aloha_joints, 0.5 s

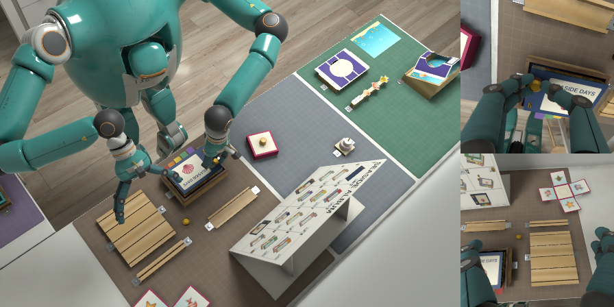R joints 52 68 -32 131 48 -90 153, 489 -253 994, 63 -3 -77, -1 -100 3, 126, tips 0 -93 133, 12 92 135, -12 91 135. L joints 99 31 -88 86 -87 76 -4, 459 -6 885, -1 0 -100, 18 -98 -1, 10, tips 0 14 144, 12 -13 145, -12 -14 145. Torso joints 474. Base. Camera 913 -425 2016, -34 36 -87, 65 76 6
[1.731, 0.536, -1.534, 1.509, -1.511, 1.322, -0.076, 0.08, 0.000, 0.014, 0.144, 0.012, -0.013, 0.145, -0.012, -0.014, 0.145, 0.903, 1.182, -0.556, 2.291, 0.839, -1.569, 2.677, 1.00, 0.000, -0.093, 0.133, 0.012, 0.092, 0.135, -0.012, 0.091, 0.135, 0.474, 0.000, 0.000, 0.000]

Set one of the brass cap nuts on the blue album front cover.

[1.727, 0.535, -1.537, 1.509, -1.516, 1.318, -0.075, 0.00, 0.000, -0.005, 0.135, 0.012, 0.003, 0.138, -0.012, 0.003, 0.138, 0.903, 1.182, -0.556, 2.291, 0.839, -1.569, 2.677, 1.00, 0.000, -0.093, 0.133, 0.012, 0.092, 0.135, -0.012, 0.091, 0.135, 0.474, 0.000, 0.000, 0.000]
